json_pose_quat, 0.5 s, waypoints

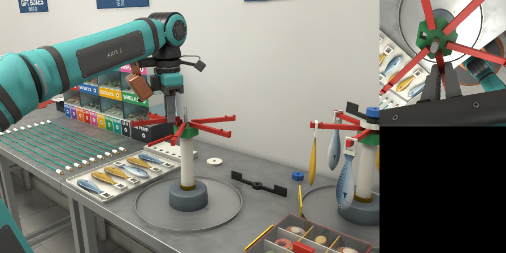R 389 148 266, 0 1 -100, -14 -99 -1, 9. Base. Camera 40 -677 528, 42 85 -31, 89 -45 -3
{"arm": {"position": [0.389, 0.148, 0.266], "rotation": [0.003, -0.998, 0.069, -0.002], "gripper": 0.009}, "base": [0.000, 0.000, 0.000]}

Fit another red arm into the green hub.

{"arm": {"position": [0.389, 0.148, 0.251], "gripper": 0.000}}
